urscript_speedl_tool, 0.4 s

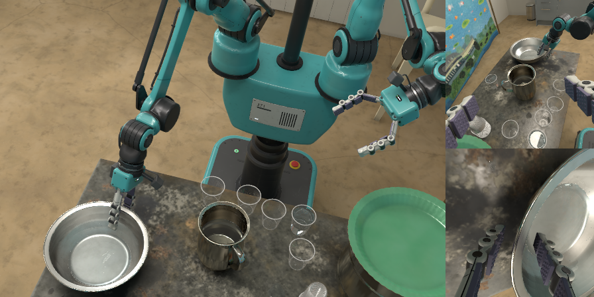R -154 1261 828, -16 91 -37, -44 -40 -80, 45. L 373 891 852, -83 49 -27, -33 -3 94, 116. Camera 1312, 7 75 66, 100 -10 0

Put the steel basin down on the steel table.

speedl(in_tool([-0.001, -0.001, -0.135, 0.00, 0.00, 0.00]), a=5) # right
rq_move(156) # right
speedl(in_tool([0.000, 0.000, 0.000, 0.00, 0.00, 0.00]), a=5) # left
rq_move(0) # left
